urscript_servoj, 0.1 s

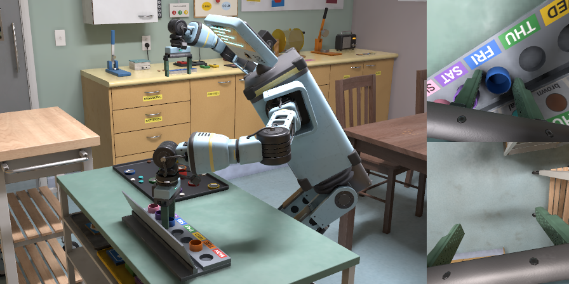R joints 156 49 -97 82 -70 111 -94, 524 -342 335, 1 0 -100, 76 65 1, 110. L joints 101 85 -75 89 88 -84 -6, 439 592 38, 0 1 -100, 17 98 1, 47. Torso joints 338. Base. Camera 223 1935 702, 6 -95 -29, -100 -6 0
servoj([2.7182, 0.8590, -1.6892, 1.4387, -1.2224, 1.9395, -1.6491]) # right
rq_move(0) # right
servoj([1.7689, 1.4862, -1.3108, 1.5578, 1.5346, -1.4726, -0.1036]) # left
rq_move(145) # left
set_torso([0.338])
set_base([0.000, 0.000, 0.0000])

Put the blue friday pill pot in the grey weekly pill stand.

servoj([1.7680, 1.4864, -1.3111, 1.5580, 1.5344, -1.4712, -0.1038]) # left
rq_move(139) # left
